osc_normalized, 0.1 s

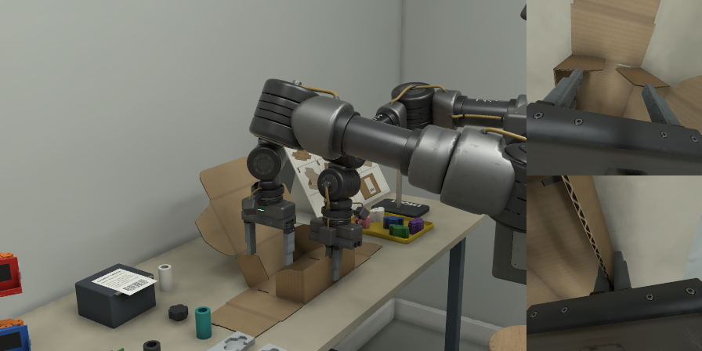R 516 17 26, 0 14 -99, -100 2 0, 3. L 603 135 98, 0 -1 -100, 100 -3 0, 88. Base. Camera -123 1111 607, 58 -77 -27, -80 -60 -3

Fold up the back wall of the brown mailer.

[0.000, 0.000, 0.000, 0.000, 0.000, 0.000, 1.00, -0.030, 0.000, -0.009, 0.000, 0.000, 0.000, -0.60, 0.000, 0.000, 0.000]
